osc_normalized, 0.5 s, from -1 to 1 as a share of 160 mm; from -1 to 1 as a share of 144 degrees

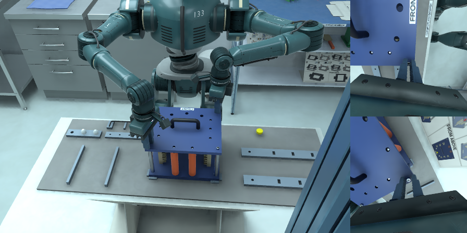R 568 -82 176, 0 1 -100, 94 -33 -1, 18. L 385 145 177, 0 0 -100, -97 22 0, 9. Base. Camera 1233 100 901, -74 -10 -67, -10 99 -4

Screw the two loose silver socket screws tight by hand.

[-0.001, 0.000, 0.000, 0.000, 0.000, 0.216, 0.68, 0.000, 0.000, 0.000, 0.000, 0.000, -0.216, 1.00, 0.000, 0.000, 0.000]
